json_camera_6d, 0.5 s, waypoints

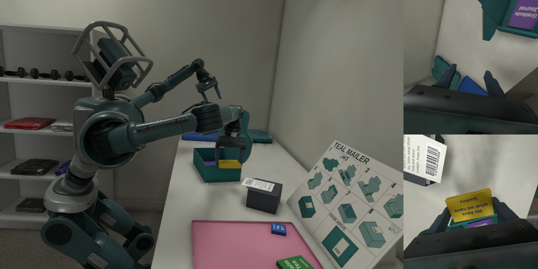R 113 116 1110, -8 97 24, -98 -4 -18, 92. L 67 -190 1473, 42 83 36, -87 49 -11, 64. Base. Camera 502, 7 -97 -25
{"right": {"position": [0.113, 0.116, 1.110], "rotation": [0.166, 0.252, -0.953, -0.983, -0.040, -0.182], "gripper": 0.092}, "left": {"position": [0.067, -0.190, 1.473], "rotation": [0.264, 0.262, -0.928, -0.867, 0.486, -0.110], "gripper": 0.064}, "base": [0.000, 0.000, 0.000]}

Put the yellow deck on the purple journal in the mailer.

{"right": {"position": [0.087, 0.086, 1.249], "rotation": [0.249, 0.255, -0.934, -0.966, -0.010, -0.260], "gripper": 0.087}, "left": {"position": [0.067, -0.190, 1.473], "rotation": [0.264, 0.261, -0.929, -0.867, 0.486, -0.110], "gripper": 0.064}, "base": [0.000, 0.000, 0.000]}
